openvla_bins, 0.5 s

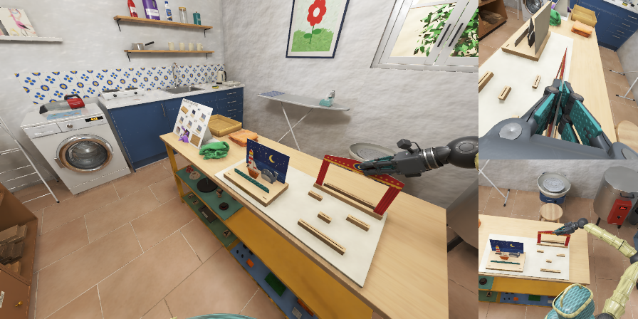R 493 33 621, -53 23 82, 73 -37 57, 2. Base. Camera 573, 0 -84 -54

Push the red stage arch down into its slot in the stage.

128 121 123 128 128 128 0 128 128 128
